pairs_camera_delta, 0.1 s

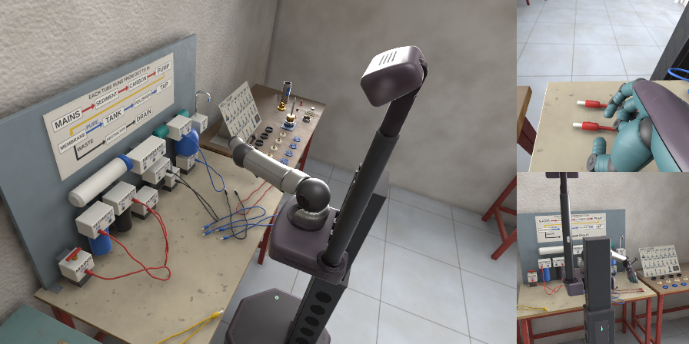R 23 4 1795, 22 48 85, 71 51 -48, 16, tips 17 25 106, 17 69 108, 6 44 74, -10 40 66, -21 40 59. Base. Camera 1161, 14 -78 -62

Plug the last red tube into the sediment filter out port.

position x=-1 y=+5 z=+4 rotation rx=+0.1 ry=-0.2 rz=+0.1 grip=+1 thumb thumb_x=+0 thumb_y=+0 thumb_z=-1 index index_x=+0 index_y=+0 index_z=+0 middle middle_x=+0 middle_y=+0 middle_z=+0 ring ring_x=+0 ring_y=+0 ring_z=+0 little little_x=+0 little_y=+0 little_z=+0 | base forward=+0 left=+0 turn_left=+0.0
